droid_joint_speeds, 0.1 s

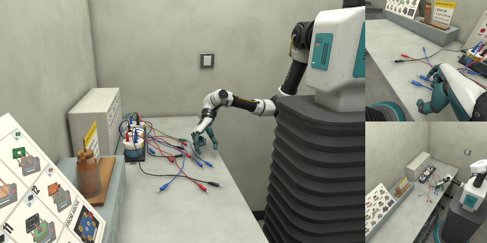R joints -3 20 112 56 -77 -7, 384 -177 48, -21 44 -87, 90 43 0, 43, tips 15 7 119, 15 87 120, 7 44 74, -10 40 66, -21 39 59. Torso joints 452. Base. Camera 600 789 512, -11 -94 -33, -99 12 0

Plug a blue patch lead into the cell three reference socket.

[-0.06, -0.13, 0.02, -0.12, 0.00, -0.05, 0.55, 0.000, 0.000, 0.000, 0.000, 0.000, 0.000, 0.000, 0.000, 0.000, 0.000, 0.000, 0.000, 0.000, 0.000, 0.000, 0.000, 0.000, 0.000, 0.00]
